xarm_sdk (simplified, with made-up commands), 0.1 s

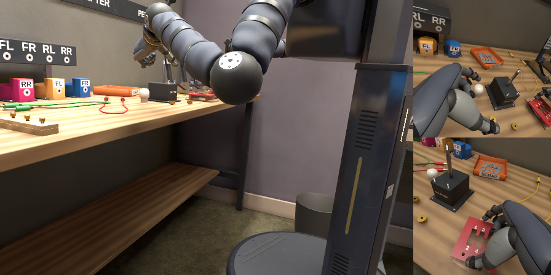R 539 29 801, -26 39 -88, 82 57 0, 53, tips 15 1 124, 15 93 125, 6 44 74, -10 40 66, -21 39 60. L 443 304 892, 33 -75 -58, -91 -41 0, 62, tips 15 5 124, 15 -99 125, 6 -44 74, -10 -40 66, -22 -39 59. Base. Camera -369 846 882, 71 -67 -22, -67 -74 7
right.set_servo_cartesian([539.4, 28.8, 800.6, 179.7, -28.3, 124.6])
right.set_gripper_position(468)
right.move_thumb(15.2, 0.6, 124.4)
right.move_index(15.3, 93.2, 125.4)
right.move_middle(6.2, 43.7, 74.1)
right.move_ring(-9.9, 39.9, 65.7)
right.move_little(-21.1, 38.7, 59.8)
left.set_servo_cartesian([443.3, 303.8, 892.4, -179.7, -54.8, -66.3])
left.set_gripper_position(545)
left.move_thumb(14.5, 5.3, 124.3)
left.move_index(14.9, -98.9, 125.2)
left.move_middle(6.4, -43.6, 74.4)
left.move_ring(-10.2, -40.0, 65.6)
left.move_little(-21.7, -38.8, 59.3)
base.move(0.0, 0.0, 0.0)

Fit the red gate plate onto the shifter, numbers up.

right.set_servo_cartesian([539.7, 28.5, 792.9, 179.8, -28.2, 124.6])
right.move_thumb(15.3, 0.7, 124.4)
right.move_index(15.4, 93.4, 125.4)
right.move_middle(6.1, 43.3, 73.6)
right.move_ring(-9.9, 39.8, 65.7)
right.move_little(-20.8, 38.7, 59.8)
left.set_servo_cartesian([443.3, 304.2, 892.4, -179.7, -54.8, -66.3])
left.set_gripper_position(550)
left.move_thumb(14.7, 5.9, 124.4)
left.move_index(15.3, -99.4, 125.1)
left.move_middle(6.4, -43.6, 74.6)
left.move_ring(-10.2, -40.0, 65.8)
left.move_little(-21.0, -38.9, 59.3)
base.move(0.1, 0.0, 0.0)
